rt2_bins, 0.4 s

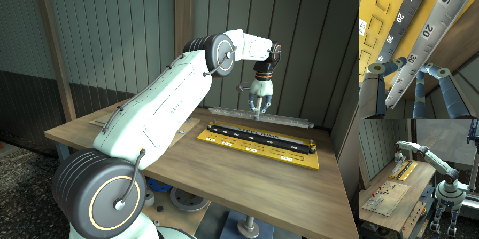R -197 -683 100, 0 -10 -99, 9 -99 10, 20, tips 0 -38 147, 7 5 146, -5 6 147. Base. Camera -281 171 414, 43 -81 -40, -88 -47 0

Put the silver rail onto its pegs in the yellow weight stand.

0 117 123 101 125 126 112 245 128 128 128 128 128 128 128 128 128 128 128 128
